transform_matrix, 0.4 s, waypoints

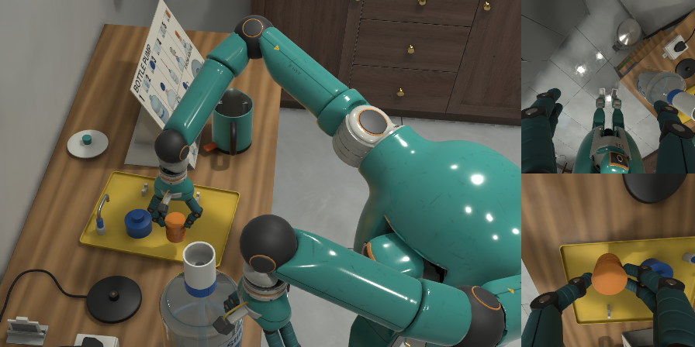R 334 -485 111, 2 1 -100, 65 -76 1, 40, tips 0 -29 145, 12 29 146, -12 29 147. L 506 32 443, 0 0 -100, 0 -100 0, 126, tips 0 75 145, 12 -74 147, -12 -74 147. Base. Camera 872 440 1364, -45 -53 -72, -79 62 4
right matrix: 0.761 0.648 0.016 0.334 0.648 -0.762 0.007 -0.485 0.016 0.005 -1.000 0.111; gripper: 0.040; thumb: 0.000 -0.029 0.145; index: 0.012 0.029 0.146; middle: -0.012 0.029 0.147
left matrix: 1.000 0.001 0.002 0.506 0.001 -1.000 -0.002 0.032 0.002 0.002 -1.000 0.443; gripper: 0.126; thumb: 0.000 0.075 0.145; index: 0.012 -0.074 0.147; middle: -0.012 -0.074 0.147
base: 0.000 0.000 0.000

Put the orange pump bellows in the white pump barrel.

right matrix: 0.760 0.649 0.011 0.370 0.649 -0.761 0.006 -0.440 0.013 0.003 -1.000 0.192; gripper: 0.025; thumb: 0.000 -0.015 0.141; index: 0.012 0.018 0.144; middle: -0.012 0.018 0.144
left matrix: 1.000 0.001 0.001 0.506 0.001 -1.000 -0.002 0.032 0.001 0.002 -1.000 0.443
